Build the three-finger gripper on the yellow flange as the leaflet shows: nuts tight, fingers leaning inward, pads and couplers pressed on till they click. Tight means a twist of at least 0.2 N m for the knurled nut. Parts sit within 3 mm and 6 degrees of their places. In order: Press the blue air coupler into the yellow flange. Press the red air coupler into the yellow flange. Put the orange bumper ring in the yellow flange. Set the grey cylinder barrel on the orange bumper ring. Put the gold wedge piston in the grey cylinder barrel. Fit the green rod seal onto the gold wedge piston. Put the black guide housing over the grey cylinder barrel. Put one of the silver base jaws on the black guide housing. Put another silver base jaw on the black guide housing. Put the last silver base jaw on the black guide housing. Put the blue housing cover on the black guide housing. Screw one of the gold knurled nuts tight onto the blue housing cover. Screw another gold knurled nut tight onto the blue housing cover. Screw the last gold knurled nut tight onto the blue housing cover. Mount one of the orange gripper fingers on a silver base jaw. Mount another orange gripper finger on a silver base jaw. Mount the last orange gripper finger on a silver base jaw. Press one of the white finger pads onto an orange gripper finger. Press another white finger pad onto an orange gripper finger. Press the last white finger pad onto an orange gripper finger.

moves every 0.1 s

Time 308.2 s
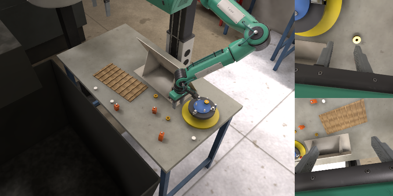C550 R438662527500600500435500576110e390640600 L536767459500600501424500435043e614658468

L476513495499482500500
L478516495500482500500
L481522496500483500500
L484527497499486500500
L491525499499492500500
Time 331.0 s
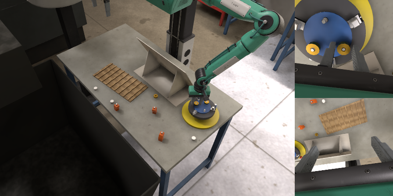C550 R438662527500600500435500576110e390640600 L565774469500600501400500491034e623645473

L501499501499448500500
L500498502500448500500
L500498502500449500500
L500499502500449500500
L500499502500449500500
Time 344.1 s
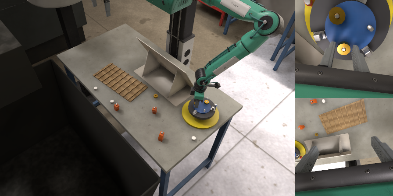C550 R438662527500600500435500576110e390640600 L565774469500600500494500400034e623646473

L501499502500448500500
L500498502500449500500
L500498501500449500500
L500499501500449500500
L500499501499448500500
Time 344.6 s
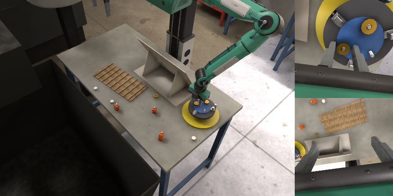C550 R438662527500600500435500576110e390640600 L566774469500600501578500438034e623646473

L500499502499460500500
L500499502500480501500
hold
hold
hold
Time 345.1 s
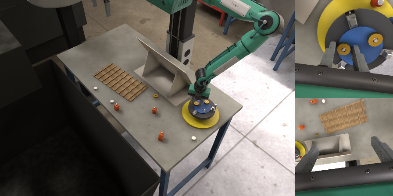C550 R438662527500600500435500576110e390640600 L566774469499600501595501470034e623646473

L500499501500500500466
hold
hold
hold
L500499501499512500500
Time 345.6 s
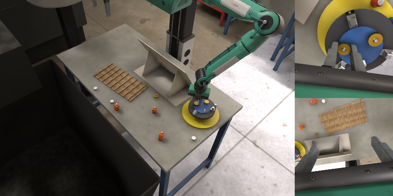C550 R438662527500600500435500576110e390640600 L565774469499600501595501469025e623646473

L500499501499532500500
L500499501499546500500
L500499501500551500500
L500499501499552500500
L500499501499551500500
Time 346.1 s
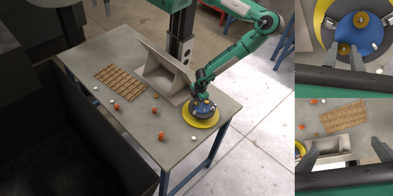C550 R438662527500600500435500576110e390640600 L566774469499600501538501408025e623646473

L500499501499551500500
L500499501499552500500
L500499501499552500500
L500499501499551500500
L500499501499551500500
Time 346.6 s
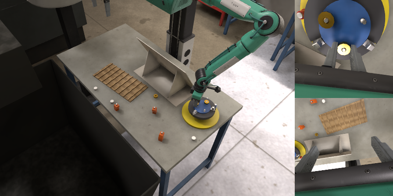C550 R438662527500600500435500576110e390640600 L566774469500600501447501415025e623646473

L500499501499552500500
L500499501499552500500
L500499501499551500500
L500499501499551500500
L500499501499552500500
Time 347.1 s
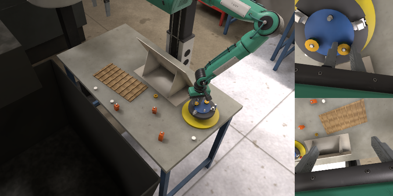C550 R438662527500600500435500576110e390640600 L565774469500600501400500494025e623646473

L500499501499552500500
L500499502500551500500
L500499502500551500500
L500499502500552500500
L500499501500552500500
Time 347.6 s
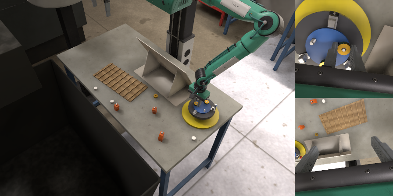C550 R438662527500600500435500576110e390640600 L565774469500600500437500578025e623646473

L500499501500551500500
L500499501500540500500
L500499501500520500500
hold
hold
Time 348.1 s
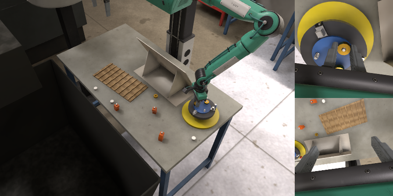C550 R438662527500600500435500576110e390640600 L565774469500600500478500598025e623646473

L500499501500500500515
L500499501500500500509
L501499502500497500500
L501498502500479500500
L500498502500460500500
